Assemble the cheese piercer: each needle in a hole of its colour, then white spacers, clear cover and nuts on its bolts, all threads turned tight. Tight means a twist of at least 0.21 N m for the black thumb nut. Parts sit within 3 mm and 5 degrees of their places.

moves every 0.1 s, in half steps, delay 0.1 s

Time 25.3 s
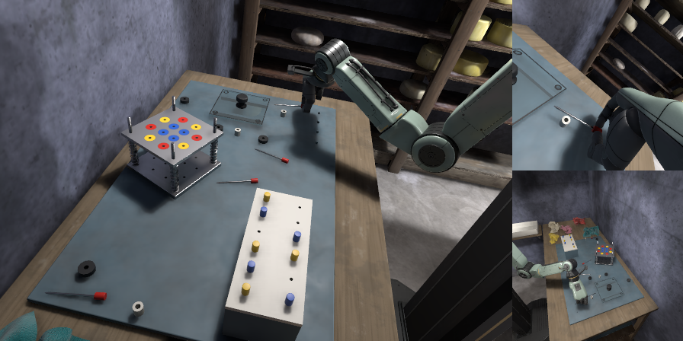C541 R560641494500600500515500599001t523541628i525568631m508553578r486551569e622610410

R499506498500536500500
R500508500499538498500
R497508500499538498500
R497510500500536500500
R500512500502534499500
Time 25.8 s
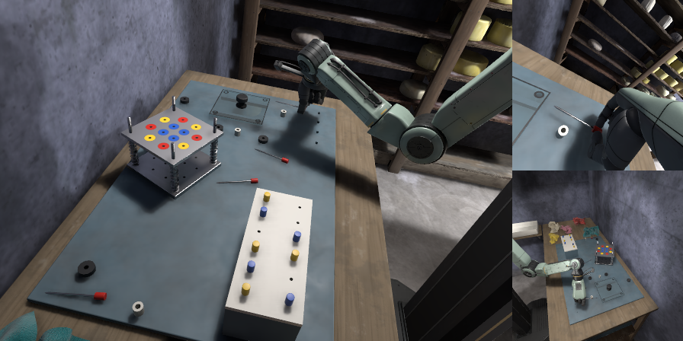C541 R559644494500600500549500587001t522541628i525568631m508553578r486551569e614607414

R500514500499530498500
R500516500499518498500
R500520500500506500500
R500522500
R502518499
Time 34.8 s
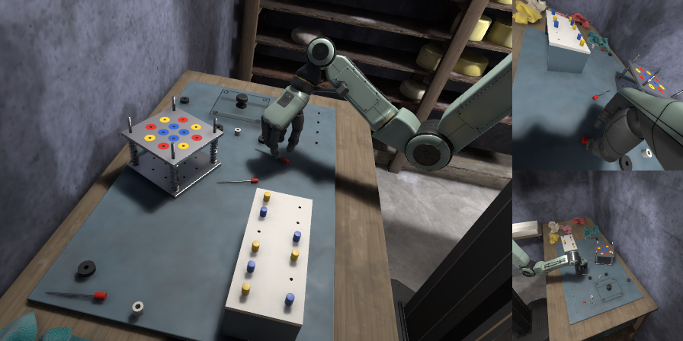C541 R536639433512599499419509443012t520534649i521578650m508553590r486548580e617609410

R485494476501470522500
R486492478501472524500
R486492478502472526500
R484490479502472526500
R483488478502472526500
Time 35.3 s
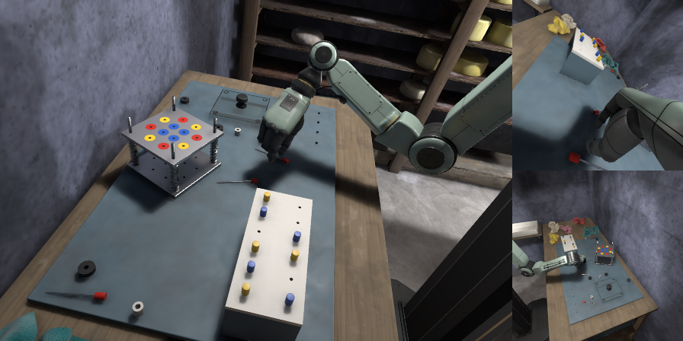C541 R531638426489599501438494422012t520534649i521578650m508553590r486548580e619610408

R486488478504474525500
R486488478505476526500
R487488480503476528500
R487486480503474528500
R488486481504476529500
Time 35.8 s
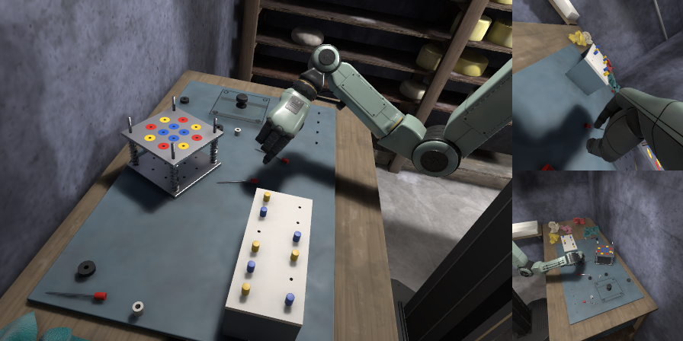C541 R526634420464593499463484409012t520534649i521578650m508553590r486548580e621610406

R490486483504478529500
R492488483504478529500
R492488483504478532500
R494488485504480532500
R493490488506482531500
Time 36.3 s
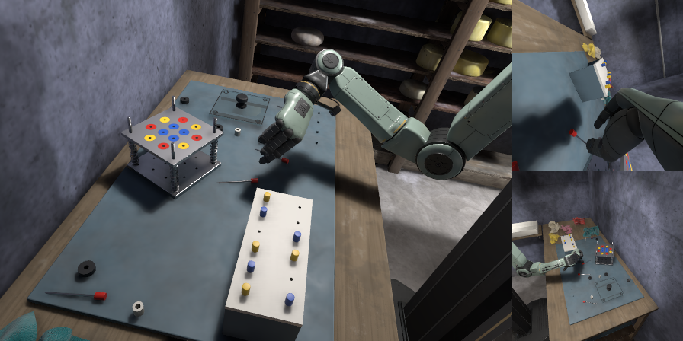C541 R522629415440579492489481402012t520534649i521578650m508553590r486548580e624611405

R494494489507482532500
R497496490505482534500
R500500493506484531500
R499504496505488526500
hold
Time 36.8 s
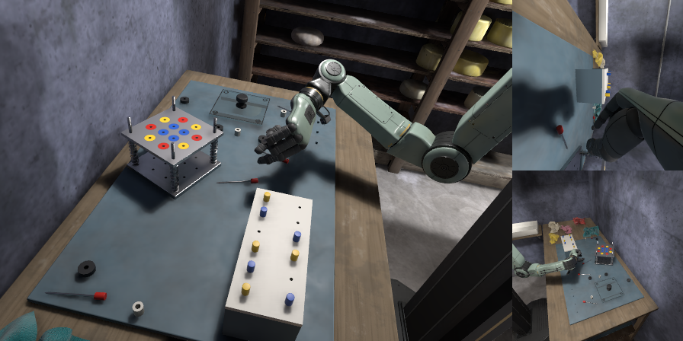C541 R520627411420558483511487401012t520534649i521578650m508553590r486548580e627612403

R500502500501498504500
hold
hold
R498516501499498498500
R498534501499496498500
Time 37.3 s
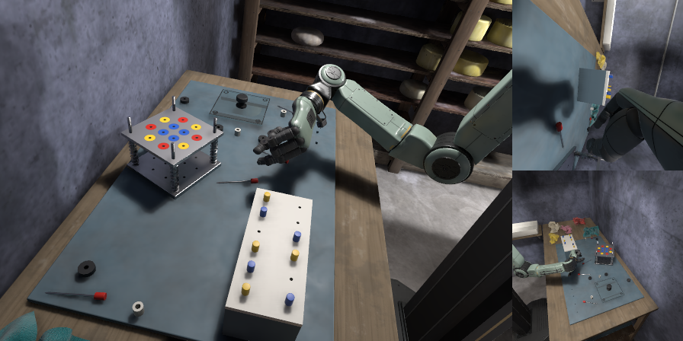C541 R519627411417552481515489402012t520534649i521578650m508553590r486548580e628612403

R497544502500496500500
R495548504500494500500
R497548502500494500500
R497546502502496499500
R498542501502498499500
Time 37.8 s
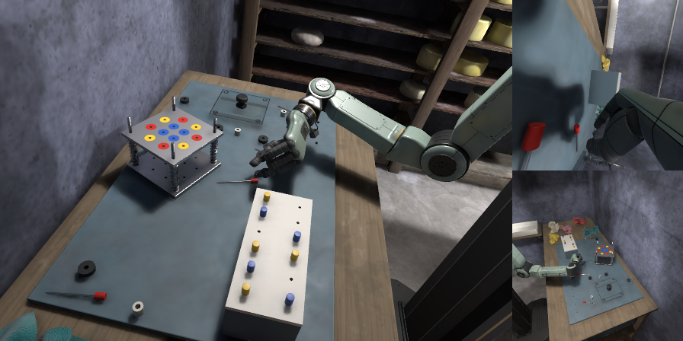C541 R519639412418552477520488403012t520534649i521578650m508553590r486548580e626612404

R500534500
R500526500
R500520500
hold
hold
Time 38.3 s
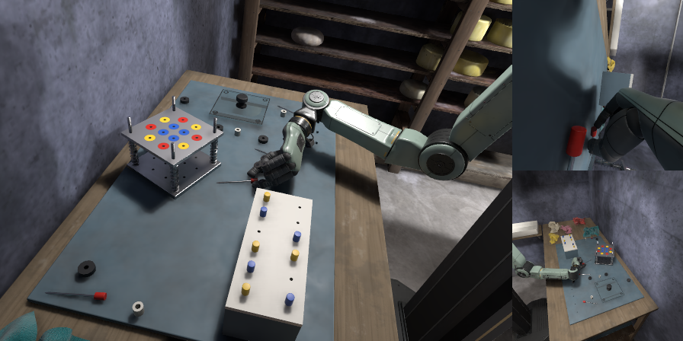C541 R518647412418553477521489403011t517535648i521578650m508553590r486548580e625611405

Rt504498500
hold
Rt504500501i500499500
Rt503503501i500495500
hold
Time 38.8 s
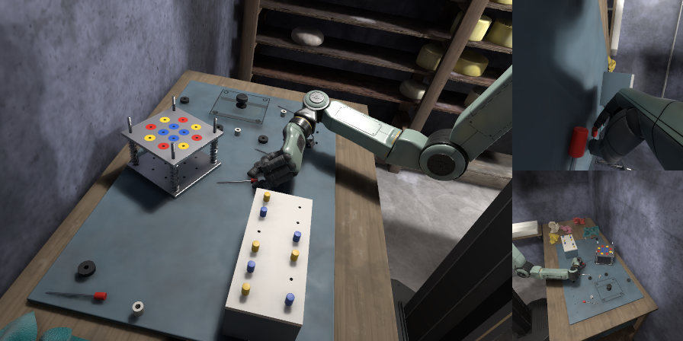C541 R518648412418553477521489403010t516535648i521578650m508553590r486548580e625611405

Rt503505500i500495500
Rt503506500i501495500
Rt503506500i500495500
Rt504506500i501495500
Rt503507500i501494500
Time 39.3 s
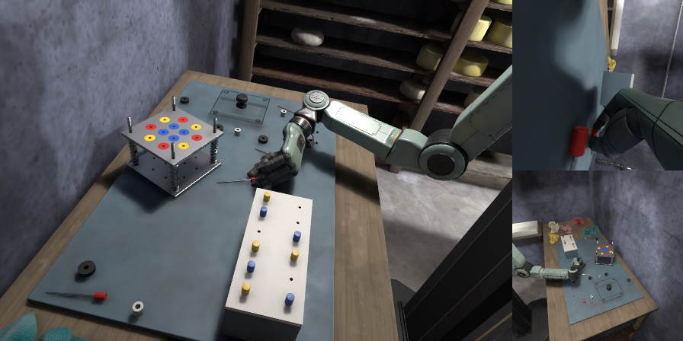C541 R518648412418553477521489403003t516540649i521571651m508553590r486548580e625611405

Rt503507500i501493500
Rt503505498i501495498m500500499
Rt503509497i501492496m500500497r500500497
Rt504511496i502489495m500499496r500500496
R500502500i502489496m500500496
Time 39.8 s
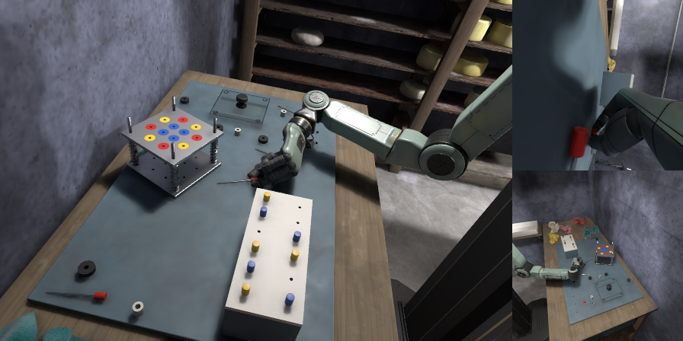C541 R518648412418553477521489403000t517542649i521569651m508553588r486548578e625611405

R500488500m500500496r500500497
R500470500m500500496r500500497
R500454500t501507498i501492498m500500496r500500497
R497444500499502498500t501505499i501494499m500500496r500501497
R491430502492508493500
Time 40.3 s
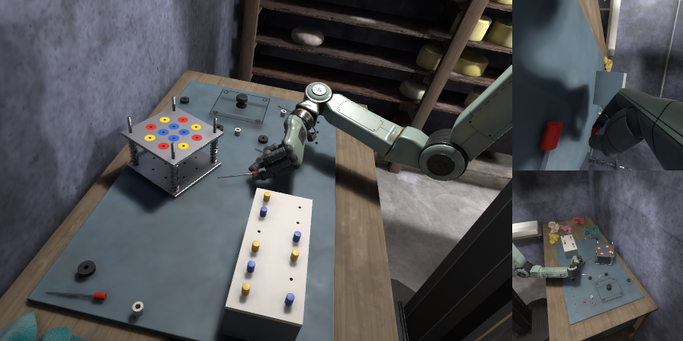C541 R518640412419553477520489403000t518542649i522569651m508553581r486548573e625611405

R486420501488514487500m500501500
R480418503485516484500t501507498m500500501r500501501
R475422504485518484500
R471426504484520482500t501506498
R466428505484522482500t501507499i501493498
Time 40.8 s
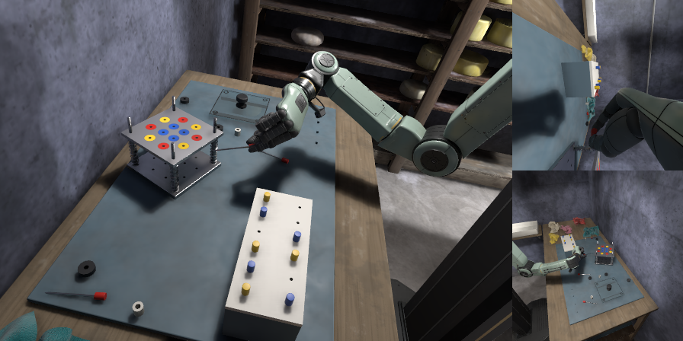C541 R513619413424562482503476403000t518541649i522568651m508553581r486550572e622610407

R462430506483522480500t501506499i501494498m500500501
R460432507481522482500
R459436508481522482500
R456440508482522479500
R454444509482524479500
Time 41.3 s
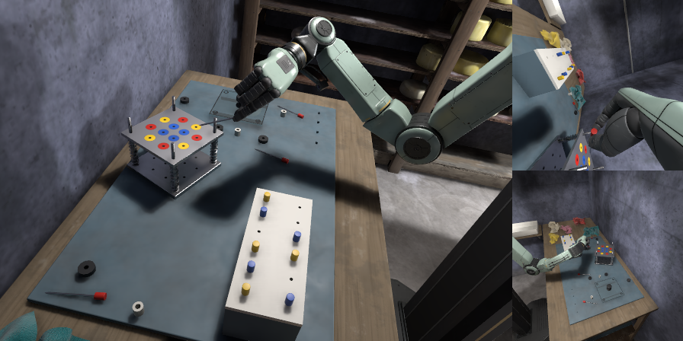C541 R503601415434574486477462410000t518541649i522568651m508553581r486550572e611606412

R454446509483524480500
R453450510483524480500t500507498
R453452510482524479500t500506498
R452456509482524479500
R452460509483524480500t502507498i501494498m500500499
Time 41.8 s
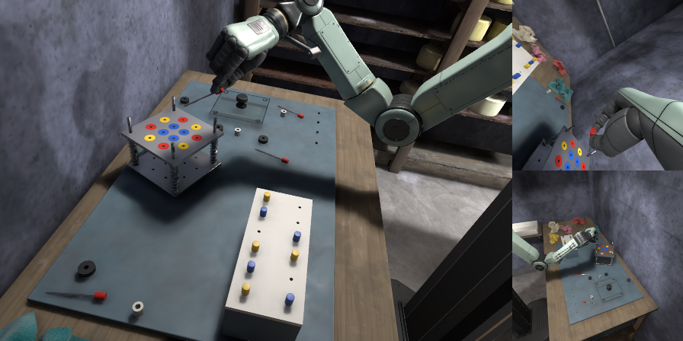C541 R490587417448584485449456426000t517542649i522568651m508553581r486550572e597599417

R453464510483524480500t502508498i501493498r500500499
R453466510483524480500t502509498i501492497m500500497r500500498
R451470512483524480500i501491497r500501497
R451474512483524480500t502510497i501490497m500501497r500501497
R453478510483524480500m500501497
